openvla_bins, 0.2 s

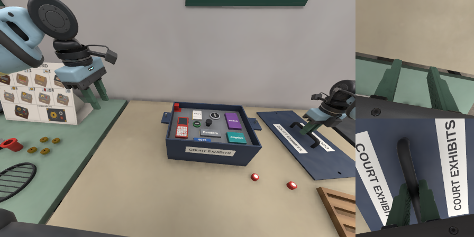R 584 60 540, 0 73 68, 100 -5 6, 13. L -254 -57 390, 0 73 68, -11 68 -72, 38. Base. Head 6 43. Camera 1305, 0 -73 -68

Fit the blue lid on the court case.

126 123 123 128 128 128 16 128 128 128 128 128 128 88 128 128 128 128 128
